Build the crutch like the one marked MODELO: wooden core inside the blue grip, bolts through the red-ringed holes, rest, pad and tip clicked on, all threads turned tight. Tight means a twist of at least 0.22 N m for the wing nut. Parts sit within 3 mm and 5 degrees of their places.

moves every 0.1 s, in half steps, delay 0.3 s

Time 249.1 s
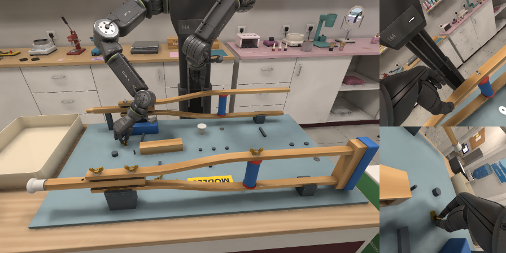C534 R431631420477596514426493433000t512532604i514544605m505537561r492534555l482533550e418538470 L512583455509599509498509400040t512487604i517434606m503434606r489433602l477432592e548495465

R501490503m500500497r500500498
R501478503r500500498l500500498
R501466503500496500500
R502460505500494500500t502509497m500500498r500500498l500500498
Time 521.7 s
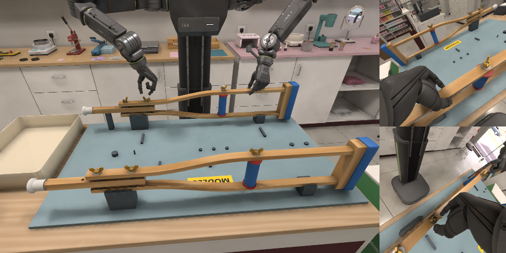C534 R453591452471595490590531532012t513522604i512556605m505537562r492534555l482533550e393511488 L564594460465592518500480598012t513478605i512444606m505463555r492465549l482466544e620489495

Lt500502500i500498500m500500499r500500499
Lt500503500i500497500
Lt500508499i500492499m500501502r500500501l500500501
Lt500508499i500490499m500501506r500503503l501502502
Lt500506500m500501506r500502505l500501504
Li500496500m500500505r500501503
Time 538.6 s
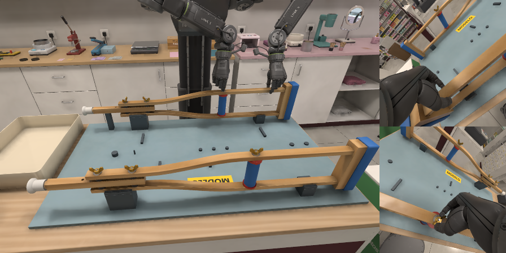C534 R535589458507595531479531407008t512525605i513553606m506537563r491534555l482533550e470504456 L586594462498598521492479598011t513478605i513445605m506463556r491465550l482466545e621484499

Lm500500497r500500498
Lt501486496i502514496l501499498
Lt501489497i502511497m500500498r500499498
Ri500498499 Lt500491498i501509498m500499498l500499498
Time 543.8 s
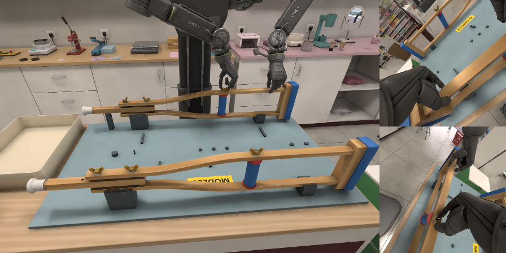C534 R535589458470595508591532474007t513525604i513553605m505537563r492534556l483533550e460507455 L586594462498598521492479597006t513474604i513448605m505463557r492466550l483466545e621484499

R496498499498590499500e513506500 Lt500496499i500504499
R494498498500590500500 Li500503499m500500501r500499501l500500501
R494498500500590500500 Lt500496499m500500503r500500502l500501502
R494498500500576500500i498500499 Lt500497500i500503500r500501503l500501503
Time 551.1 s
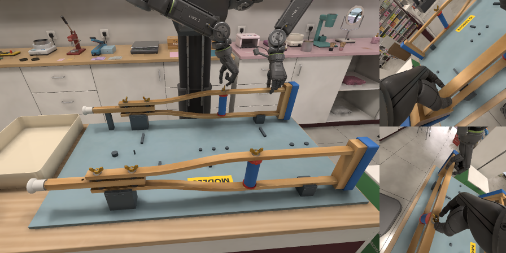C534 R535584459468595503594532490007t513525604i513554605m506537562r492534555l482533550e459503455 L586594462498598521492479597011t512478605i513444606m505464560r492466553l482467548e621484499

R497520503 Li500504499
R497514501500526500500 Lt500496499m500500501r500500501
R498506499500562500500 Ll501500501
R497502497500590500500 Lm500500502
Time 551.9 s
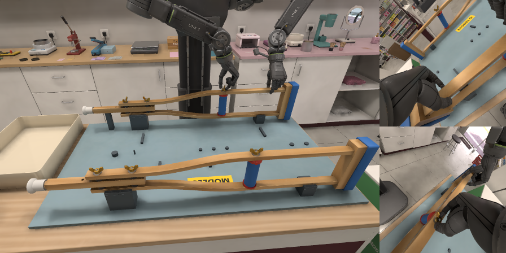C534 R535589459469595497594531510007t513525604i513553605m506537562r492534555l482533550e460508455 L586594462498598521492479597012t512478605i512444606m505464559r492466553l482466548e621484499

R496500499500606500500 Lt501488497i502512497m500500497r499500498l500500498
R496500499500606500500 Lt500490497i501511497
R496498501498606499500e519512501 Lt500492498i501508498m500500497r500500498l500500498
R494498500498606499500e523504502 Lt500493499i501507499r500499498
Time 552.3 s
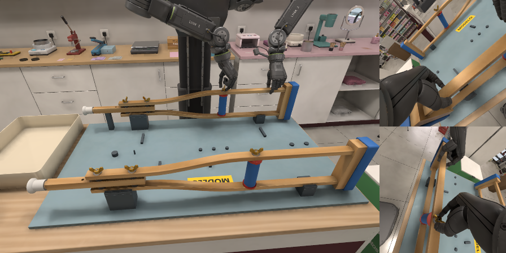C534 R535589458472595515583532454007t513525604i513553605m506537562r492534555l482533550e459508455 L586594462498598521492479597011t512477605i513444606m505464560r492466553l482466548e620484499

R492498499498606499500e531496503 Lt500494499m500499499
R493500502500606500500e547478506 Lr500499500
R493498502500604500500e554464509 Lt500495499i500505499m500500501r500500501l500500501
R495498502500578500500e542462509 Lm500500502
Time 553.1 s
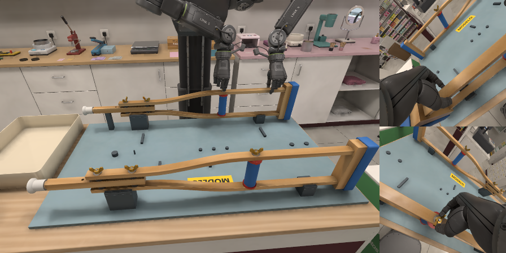C534 R535589458504595531486532406008t509524604i514553606m506537562r492534555l482533550e469505456 L586594462498598521492479598012t512478605i512444606m505463557r492465551l482466546e621484499

Rt508503500 Lt500496499m500500502
R497498503500484500500t509500500i498502500 Lr500501501
R499496502500440500500i498503499 Li500503499
R503492503500394500500t510499499
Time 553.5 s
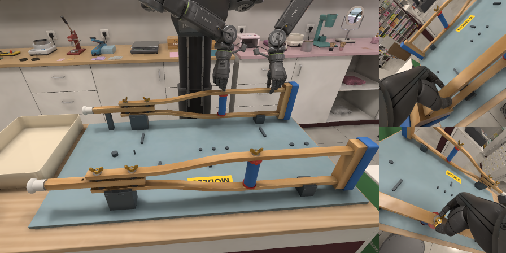C534 R535589458507595530480531407008t508524605i514553606m506537562r492534555l482533550e470504456 L586594462498598521492479597012t512478605i512444606m505463559r492465553l482466548e620484499

R505484504500364500500i498503499e458500493
R505478504500354500500t502503499i500501500 Lt500493499i501507499
R504476506500352500500t497505499i500497500m500500499r500500499l500500499 Lt501489497i502512497m500500498r500499498l500500499
R502478507500352500500m500500498r500500498 Lt501487497i502513496m500500497r500500498l500500498
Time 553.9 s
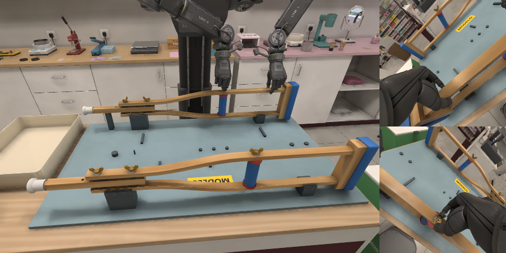C534 R535588458495595531516531406010t515524604i512556605m506537563r492534555l482533550e468503456 L586594462498598521492479597012t512478605i512444606m505463560r492466554l482466549e620484499

R501484509501352498500t497498501i500501501m499500500r500500501l500500501 Lt501490498i502510497r500500498
R499490508501354498500i500501500r500500501 Lt501492498i501507498m500500497r500500498l500500498
R499500508501354498500t499500500i500498500m500499500r500500501l501500500 Lt501493499l500500498
R497508508499370497500t499500500i500499500m500500501l501500500
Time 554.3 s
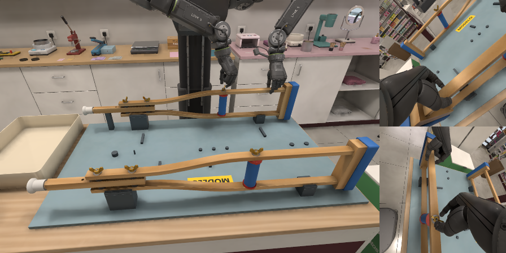C534 R535584459472595516581532452005t514528603i513554605m506537561r492534554l482533549e461502455 L586594462498598521492479598011t512477605i513445605m506463558r492466552l482466547e621484499

R498518506501412498500t500503499i500497499m500500499r500500499l500500499e504536499 Lr500499499
R497522503t500499500i500499500m500500501r500500501l500499500 Li501507499
R497522503t500502500i500498500m500500499r500500499l500499500 Lt500494499i501506499m500500501l500500501
R497516501500512500500m500500499l500500499 Lt500495499i500505499m500500502r500500501
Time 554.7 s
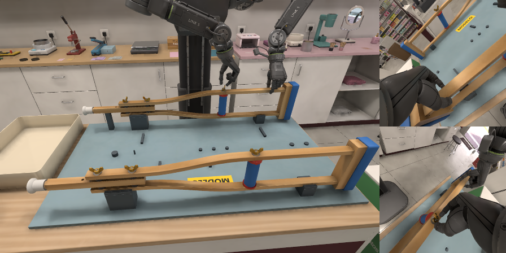C534 R535585459470595491591532526007t512526604i513554605m505536562r492534555l482533550e459506455 L586594462498598521492479597011t513478605i513444605m506463556r492466550l482466545e621484499

R497510501498544499500m500500498r500500498 Lr500500502l500500502
R498504499498576499500t500498500i500501500m500500501r500500501l500500501 Lt500496499i500504499m500500502r500501502
R497500497498596499500e494486500 Lm500500502r500501502
R497500497500604500500e492502499 Lm500500502l501500501
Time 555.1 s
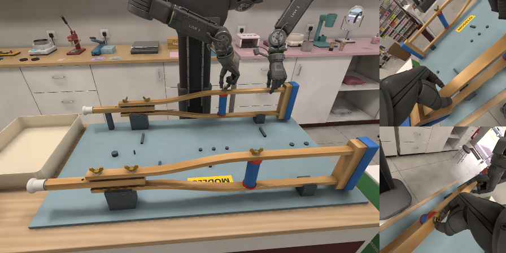C534 R536588459470595490589531532004t513527604i513552605m505536561r492534554l482533549e460509455 L586594462498598521492479597011t512478605i512444606m506463557r492465550l482466546e621484499

R497498497501606498500 Lt500496499r500500501
R497498497500606500500 Lm500500501r500500501
R496498499498606499500 Lm500500501l500500501
R496500499498606499500e513508500
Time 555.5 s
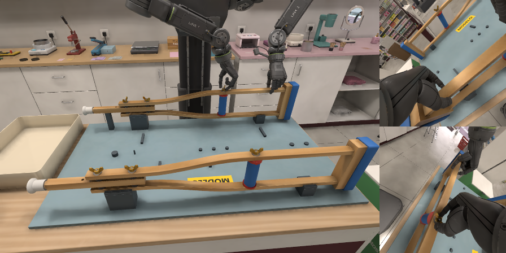C534 R535589458469595506593532481007t512525604i513553605m505536562r492534556l482532550e460507455 L586594462498598521492479597012t512478605i512444606m506464559r492466553l482467547e621484499

R496500501498606499500 Li501505499
R494498498500606500500e523506502 Lt501494499i501506499
R494498500500606500500e531502503 Lm500500499r500500499l500500499
R492498499500606500500e535492504
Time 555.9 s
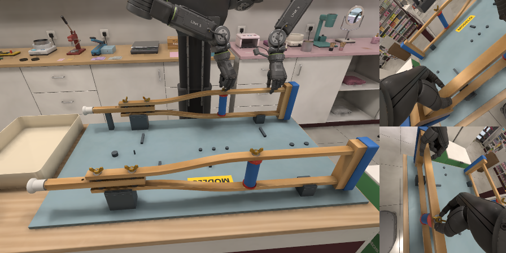C534 R535589458478595523565531430007t512525604i513553605m505536562r492534556l482532550e460509455 L586594462498598521492479597012t512478605i512444606m506464560r492466553l482467548e621484499

R493500502498606499500e547478506 Lt500495499
R493498502498592499500e550462510 Li500505499
R495498502498560499500 Lt500496499i500504499
Lm500500501
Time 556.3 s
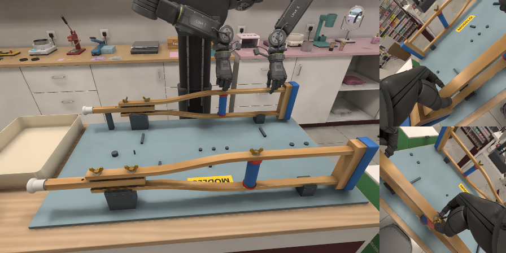C534 R535589458496595531512532406007t512525604i513553605m505536562r492534556l482532550e464509455 L586594462498598521492479597011t512478605i513444606m506464559r492466553l482467548e621484499

Rt505502500i499499500 Lr500500501l500500501
hold
Rt507503501 Lt500494499i501505499
R497498503500498500500t508500501i498502500 Lt500493499i501506499r500500499
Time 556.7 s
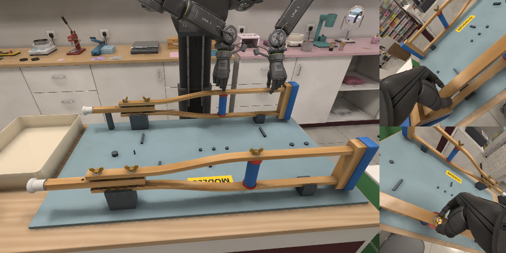C534 R535589458507595530480531407008t508524604i514554605m505536562r492534556l482532550e470505456 L586594462498598521492479597012t512478605i512444606m506464559r492466553l482467548e621484499

R499496504500462500500t509500501e494490500 Lm500500499l501500499
R501494503500416500500t510500500i498502500 Lt500494499
R503488503500376500500t510500500i498502500e460498494 Lt500495499i500505499
R505480504500360500500t508502500i499499500e453498494
R505476504500354500500t504503499
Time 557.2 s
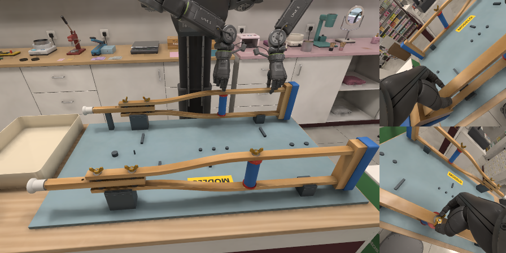C534 R535588458503595531490531405009t510524605i513555605m505536562r492534556l482532550e470504456 L586594462498598521492479597011t512478605i513444606m506464559r492466553l482467548e621484499

R502476505500354500500t498502500i500498500 Lt501496499i501504499m499500501
R502480507500352500500t495500500 Lr500500501l500500501
R501488509501352498500t494500500 Lt500496499
R499496508501352498500
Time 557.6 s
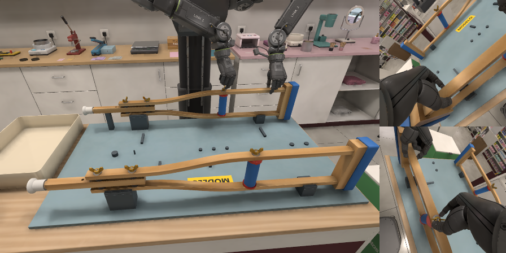C534 R535586458479595524562532428007t519526605i513554606m505536562r492534556l482532550e463503455 L586594462498598521492479597011t512478605i512444606m506464559r492466552l483467548e621484499

R497504508501356498500t498500500e497542497 Li500505499
R497514508501392498500e507536498 Lt500494499i500506499
R498520506501438498500e509530499 Lm500500499r500499499l500500499
R499522504
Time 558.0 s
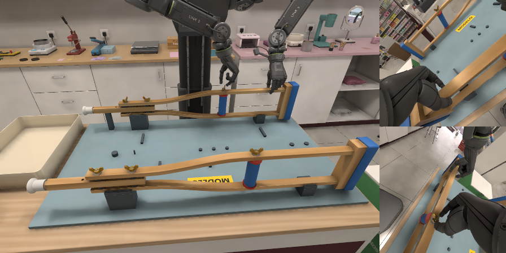C534 R535584459468595500595532500007t513526605i513554606m505536562r492534556l482532550e459503455 L586594462498598521492479597012t512478605i513444606m505464560r492466553l482467548e621484499

R497520501498496499500 Lt501495499i501505499
R497514501498526499500
R496506499498562499500 Lt501496499i501504499
R497500497500590500500 Lt500496499m500500501r500501501
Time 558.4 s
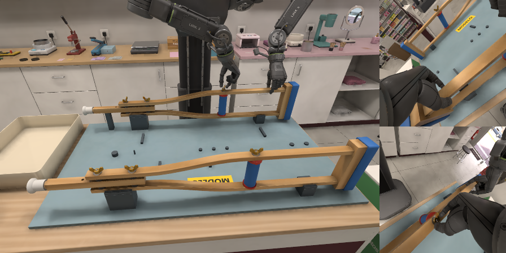C534 R536587459471595489588531535007t512526605i513554606m505536562r492534556l482532550e460509455 L586594462498598521492479598011t512478605i512444606m505464559r492465552l482467548e621484499

R497498497500602500500e494494500 Ll500500501
R497500497500604500500 Li500504499
R496500499500604500500 Lt500494499i500506499
R496498499498606499500 Lt501493498i501507498m500500499r499499499l500500499
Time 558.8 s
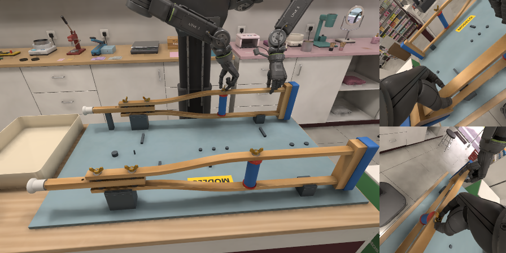C534 R535589458469595499595531502007t512526605i513554606m505536562r492534556l482532550e460507455 L586594462498598521492479597012t513478605i513444606m505464559r492466553l482467548e621484499

R496498499498606499500 Li501508498
R496498499498606499500 Lt501494499i501506499m500499498r500499498l500500498
R494498498499606497500 Lt500491498i501509498
R494500500501606498500e523506502 Lt501486497i502513496m500500498r500500498l500499498
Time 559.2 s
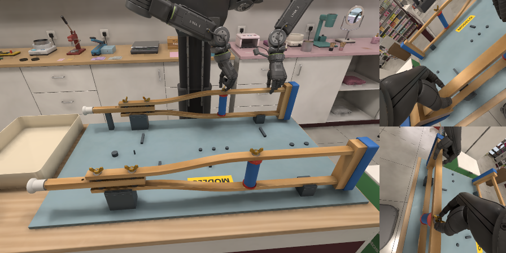C534 R535589458473595517579532447007t512526605i513553606m505536562r492534556l482532550e460508455 L586594462498598521492479597011t512478605i513444606m505464559r492466553l482467548e621484499

R491500501500604500500e533498503 Lt501487497m500500497r500500498
R493500502500604500500e545484506 Lt501490497i502510497r500500498l501499498
R493498502499602502500e554466509 Lt501492498i501508498m500500498r500499498
R495498502498578499500e543460509 Lt500493498i500507498l500500499
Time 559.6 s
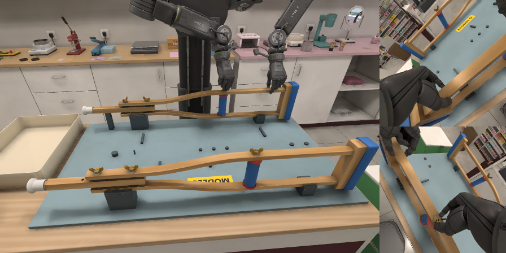C534 R535589458489595530533531411007t512526605i513553606m505536562r492534556l482532550e462510455 L586594462498598521492479598011t512477605i513445606m505463557r492465551l482466546e621484499

Ri500499500 Lt501490498i501510498
R495498502500516500500t505501500 Lt501487497i502512497
Lt501486497i502513497m500499499r500500499l500500499
Rt507502499i499499499 Lt500489497i501510497
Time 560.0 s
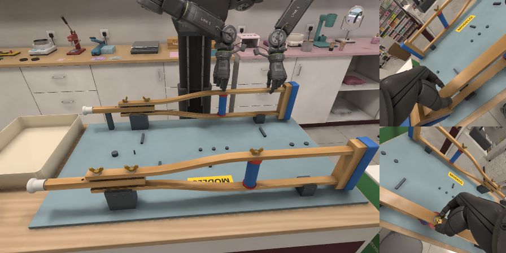C534 R535589458506595531483531407008t508525605i513554606m505536562r492534556l482532550e469505456 L586594462498598521492479598011t513478605i512445605m505463555r492465549l482465544e621484499

Rt508502499 Lt500492498i501508498
R497498503500484500500t509500499i499502499 Lt500494499i501506499m500500501r500500501l501500501
R501494503500440500500t509499500i498502500 Lt500494499i501505499m500501502r500500502l501500502
R503488503500394500500t509499500i498502500 Lt500495499i500505499m500501503r500501503l501501502
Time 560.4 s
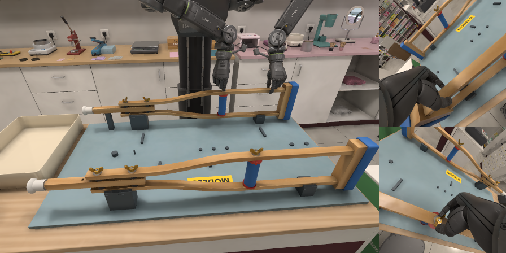C534 R535589458507595531480531407008t508524604i514553605m505536562r492534556l482532550e470504456 L586594462498598521492479598011t513478605i513445606m505462554r492465548l482466543e620484499

R505482504500366500500t508499500i498502500e451496493 Li500504499m500501503l500501502
R505476504500356500500t502500500i500499500e455494494 Lt500496499m500500503r500501502l500501502
R504476506500354500500t497503500i501497500m500500499r500500499l500501499e459492496 Lm500500503r500500502l500500502
R502478507499354497500t496502500m500500498r500500498l501501498e473490499 Lr500500502
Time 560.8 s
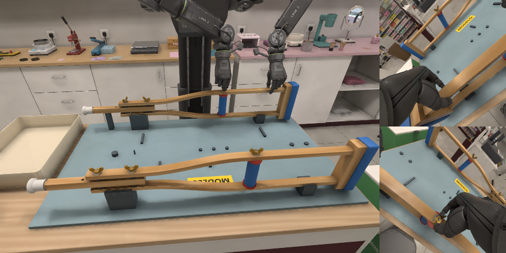C534 R535588458494595531516532406011t515523604i512555605m505536562r492534556l482532550e468503456 L586594462498598521492479598011t513478605i513444606m505463556r492465550l482466545e620484499

R501486509501354498500t497502500i500499500m500500501r500500501l501500500 Lm500500502l500500501
R499494508501354498500i500498499m500500501r500500501 Lt500496499r500500501l500500501
R499502508501354498500t499499500i499500500l500500501
R497508508501370498500t500501500i500499500
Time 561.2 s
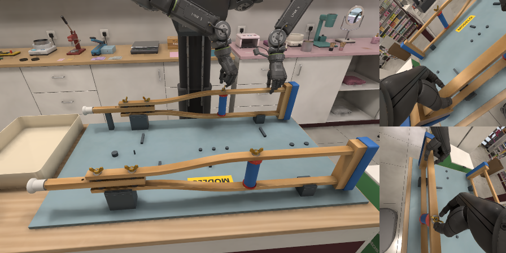C534 R535584458473595516581532451007t514525604i513553605m505536561r492534554l482533549e461501455 L586594462498598521492479597012t512478605i512444606m505464559r492466553l482467547e621484499

R498518506501414498500t500501500i500499500m500500499r500500498l500500499 Lt500494499i501506499
R497522503m500500498l500500498 Lt500491498i501508498m500500499r500500499l500500499
R499522504t500499500i500501500m500500501r500500501l500499500 Lt501491498m500500498r500500498l500500498
R497516503498510499500t500501500i500499500m500500501r500500501l500500501e506502500 Lt501493498i501507498
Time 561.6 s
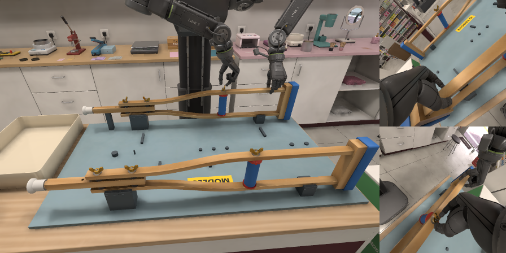C534 R535585459470595492592531524007t513525604i513552605m505536562r492534556l482533550e459506455 L586594462498598521492479597012t512478605i512444606m505464560r492466553l482467548e621484499

R497510501498544499500m500500499r500500499l500501500e502482501 Lt501494499m500500498
R498504499500576500500l500501499 Lt500493499
R497500497500596500500t500499501i500502501m500500501r500500501l500500501e494490500 Lt500489498i501510498r500500499
R497498497500602500500t499499501l500499501 Lt501486496i502513496m500500498r500499498l501499498
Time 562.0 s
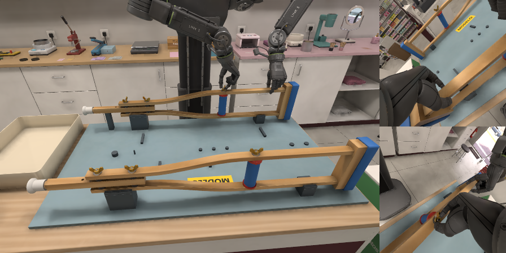C534 R536588459471595490590531531006t513526604i513552605m505536562r492534555l482533550e460510455 L586594462498598521492479598011t513478605i513444606m505464558r492466551l482467546e621484499

R495498496498604499500i499502500 Lt501489497i502511497
R497498497498606499500 Lt500492498i501509498m500500498r500500498
R496498499500606500500 Lt501493498i501507498m500499499r499500499l500500499
R496498499501606498500 Lt500494499i500506499m500499500r499500500l500500501
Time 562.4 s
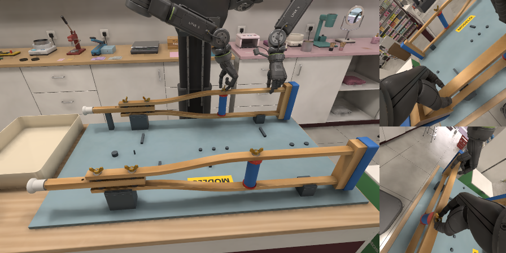C534 R535589458469595507593532480007t513526605i513553606m505536562r492534556l482533550e460507455 L586594462498598521492479598010t513477605i513445606m505464556r492465550l482466545e621484499

R494500498500604500500 Lt500495499i500505499m500500501r500500501
R494500498498604499500e521512501 Lt500494499i501506499m500500502r500500502
R494500500498604499500e531502503 Li501506499l500501501
R493498502498604499500e535492504 Lt501495499i501505499m500500502r500500502l500501501
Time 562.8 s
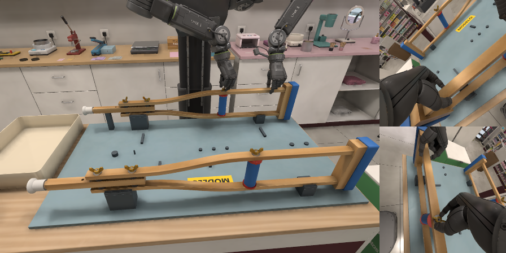C534 R535589458479595523564532430007t512526605i513553605m505536563r492534556l482532550e460508455 L586594462498598521492479598012t513478605i512444606m506463555r491465549l482466545e621484499

R493498502500604500500e542474507 Lm500500502l500501502
R493498502500592500500e550464510 Lt500496499i500504499m500500502
R495498502500562500500 Lm500500502r500501501
R495498502t503501499i500499500 Lr500501501
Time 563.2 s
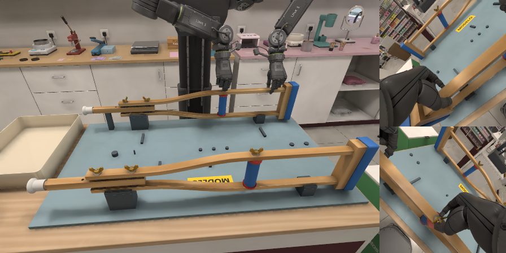C534 R535589458496595531512531406007t512526605i513553605m505536563r492534556l482532550e464509455 L586594462498598521492479598012t513478605i513444606m506463557r492465551l482467546e621484499

Rt505501499 Ll501500501
Rt507501499 Lt500494499i501505499r500500501
Rt507502500 Lt500492499i501507499
R497498503500498500500t508500500i499502500 Li501507498m500500499r500499499l500500499
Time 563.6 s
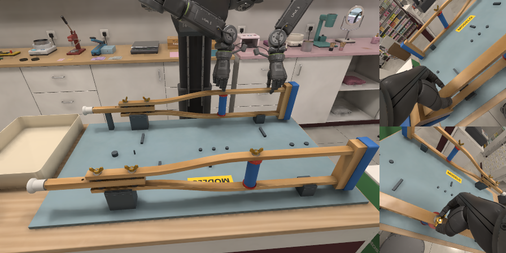C534 R535589458507595531480531407008t508525604i513554605m505536563r492534556l482532550e470504456 L586594462498598521492479597012t513478605i512444606m506463559r492466553l482467548e621484499

R499496502500462500500t508500500 Lt500493499m500500498
R501492503500414500500t509499500i498503500e477484498 Lt500494499i501505499r500500498
R503486503500376500500t509499500e462496495 Lt500495499r500500499
R505478504500360500500t505501500i499500500e455496494 Lt500496499i500504499m500500501
R504476506500356500500t499503500i501497500m500500499r500500499e459492496 Lr500500501
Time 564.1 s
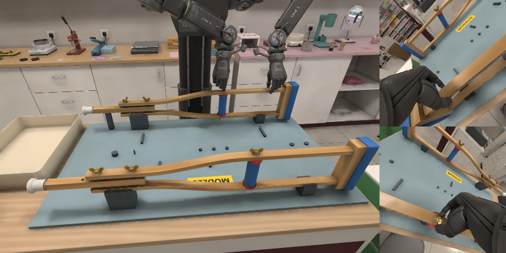C534 R535589458505595531484531406009t509524604i514554605m505536563r492534556l482532550e470504456 L586594462498598521492479597011t513478605i513445605m506463559r492465552l482467547e621484499

R502476505500354500500t496503500i501496499m500500498r500500498l500501499 Lm500500502l500500501
R502482507501352498500t496499500i500499500m499500500r499500500l501500500
R501488509501352498500t498500500i500498500r500500501 Lt500496499r500500501
R499498508501354498500t499501500i500498500m500500499r500500499l500500499
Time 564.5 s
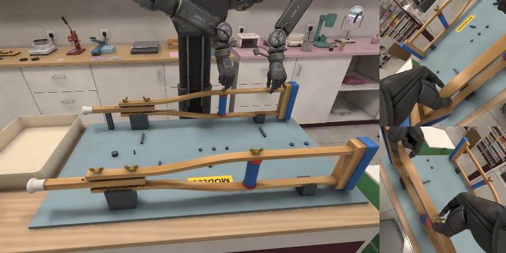C534 R535586458482595526553532421009t517524604i513555605m505536563r492534556l482532550e463502455 L586594462498598521492479597012t512478605i512444606m506463558r492466552l482467547e621484499

R497504508501356498500t500499500i499500500m501500500r500501500l500501500 Lt500494499i501506499
R497512508501392498500t500501500i500501500l500500501 Lt500492498i501508498m500500499r500500499l500500499
R498520506501438498500m500500501r500500501l500500501e509532499 Lt501491498i502509498m500500498r500500498l500499498
R499522504i500501500 Li501508498
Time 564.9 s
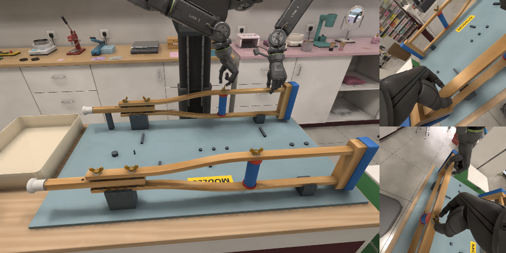C534 R535584459468595504594532489007t513525604i513552605m505536562r492534555l482533550e460503455 L586594462498598521492479597012t512478605i512444605m506463560r492466553l482467548e621484499

R497522503 Lt500492498m500500498r500500498
R497514501498526499500 Ll501500499
R496506499498560499500
R497500497500590500500
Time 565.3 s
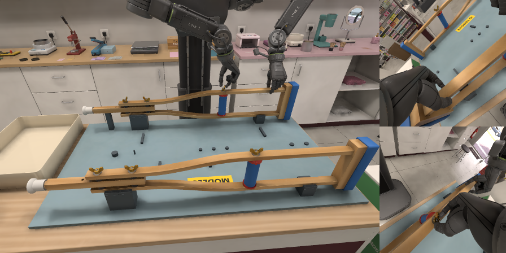C534 R536587459471595489589531534006t513526604i513553605m505536562r492534556l482533550e460509455 L586594462498598521492479597011t513478605i513444605m506463558r492466551l482466546e621484499

R499498497500602500500e494492500
R499498497500604500500
R497498497498604499500
R497498497499606497500 Lm500499499r499499499l500500499
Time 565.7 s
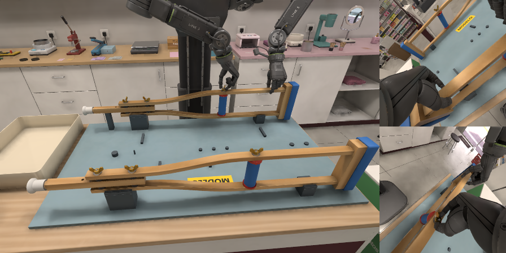C534 R535589459469595497594531509007t513526604i513553605m505536562r492534556l482533550e460507455 L586594462498598521492479597011t512478605i512444605m506463557r492466550l482466546e621484499

R494498498499606497500
R494500500500606500500 Lt501491498
R494500500500604500500
R494500500500604500500e529506502
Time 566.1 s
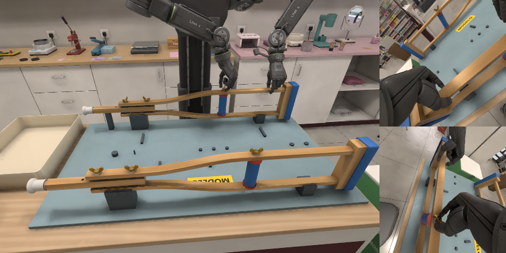C534 R535589458472595515582532453007t513526604i513553605m505536562r492534556l482533550e460507455 L586594462498598521492479597011t512478605i512444605m506463556r492465550l482466545e621484499

R494498500498604499500e535498504
R493498502498604499500e545484506
R493498502500602500500e554468509
R495498502500578500500e543460509
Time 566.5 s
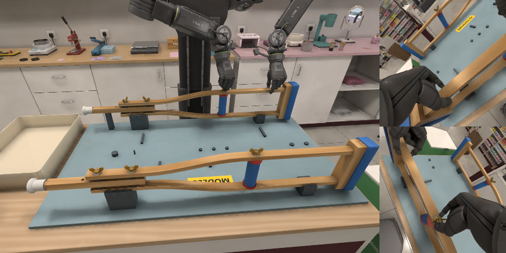C534 R535589458487595529540532414007t513526604i513553605m505536562r492534556l482533550e462510455 L586594462498598521492479597011t512477605i512444605m506462556r491465549l482466545e621484499

hold
Ri499499500
R495498502t505501501
Rt507501501
